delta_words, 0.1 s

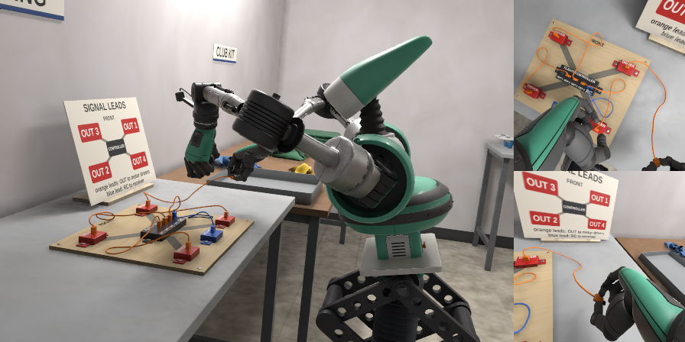R -42 326 1526, -29 93 -21, -60 -1 80, 2, tips 18 34 106, 18 58 107, 6 45 63, -10 43 56, -22 42 51. L -107 267 1376, 40 69 60, 52 -71 47, 12, tips 18 -28 107, 17 -66 108, 6 -44 74, -10 -40 66, -22 -39 59. Base. Camera 419, 1 19 98, 100 -8 0

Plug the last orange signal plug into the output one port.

R left 29 up 10 near 33 tipnear 4 ccw 4 tipleft 7 close 2t500507497i501493497m500500500r500499500l501500500 L right 0 open 1t500500500i500500500m500500499r500500500l500500500 B500500500
